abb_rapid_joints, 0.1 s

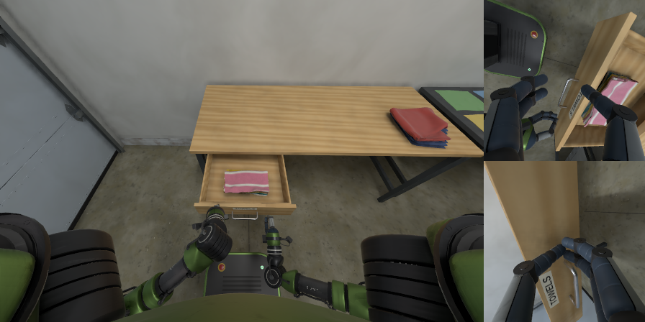R joints -74 -37 99 -106 -81 -58, 335 -134 713, 87 1 -50, -50 3 -87, 0, tips 0 -7 145, 12 5 147, -12 5 147. L joints -56 -29 144 -44 -90 -121, 287 89 837, 18 0 -98, 96 21 17, 51, tips 0 35 146, 12 -33 147, -12 -33 147. Torso joints 538. Base. Head 0 54. Camera 103 0 1534, 58 0 -81, 0 -100 0
T_ROB_R: MoveAbsJ [-73.7,-36.5,98.6,-106.3,-81.4,-57.7], vmax, fine, tool0;
T_ROB_R: g_MoveTo 0.0;
T_ROB_R: Set_thumb [0.0,-6.7,145.3];
T_ROB_R: Set_index [11.5,4.7,146.7];
T_ROB_R: Set_middle [-11.5,4.5,146.7];
T_ROB_L: MoveAbsJ [-55.9,-29.1,144.1,-44.4,-89.6,-121.0], vmax, fine, tool0;
T_ROB_L: g_MoveTo 50.7;
T_ROB_L: Set_thumb [0.0,34.6,145.7];
T_ROB_L: Set_index [11.5,-33.2,146.9];
T_ROB_L: Set_middle [-11.5,-33.2,146.5];
Set_torso [538.4];
Set_base [0.0,0.0,0.0];
Set_head [0.1,54.4];

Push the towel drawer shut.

T_ROB_R: MoveAbsJ [-67.0,-36.0,98.5,-109.6,-75.7,-56.2], vmax, fine, tool0;
T_ROB_R: Set_thumb [0.0,10.3,135.1];
T_ROB_R: Set_index [11.5,-10.5,139.1];
T_ROB_R: Set_middle [-11.5,-10.7,139.1];
T_ROB_L: g_MoveTo 50.6;
T_ROB_L: Set_thumb [0.0,34.3,145.6];
T_ROB_L: Set_index [11.5,-32.9,146.8];
T_ROB_L: Set_middle [-11.5,-32.9,146.4];
Set_head [-0.1,54.4];
